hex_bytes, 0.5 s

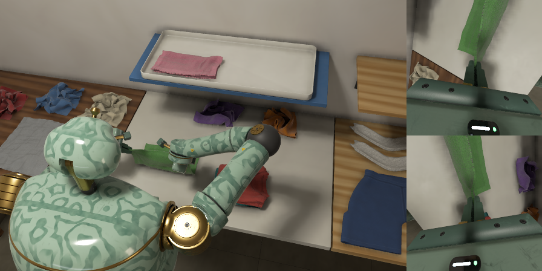R -115 1088 852, -4 86 50, 31 -47 83, 3. L -335 1090 911, 35 85 41, -8 46 -88, 3. Base. Camera 1217, -3 74 67, 100 4 0

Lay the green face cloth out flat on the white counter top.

7AE59D8B39527EA7E0FFF77AA4E8B86A98067F9F42800800800
